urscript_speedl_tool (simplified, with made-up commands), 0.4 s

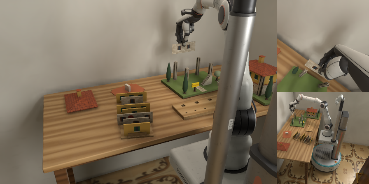R 255 371 1341, -1 100 5, -38 -5 92, 0, tips 21 57 176, 34 78 177, 9 78 177, -15 61 79, -31 59 72. Base. Camera 621, -1 46 89, 100 3 0

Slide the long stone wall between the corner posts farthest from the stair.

speedl(in_tool([-0.078, 0.002, 0.085, 0.00, -0.01, -0.05]), a=5)
rq_move(255)
set_thumb([0.000, 0.000, 0.000])
set_index([0.000, 0.000, 0.000])
set_middle([0.000, 0.000, 0.000])
set_ring([0.000, 0.000, 0.000])
set_little([0.000, 0.000, 0.000])
set_base([0.000, 0.000, 0.000])
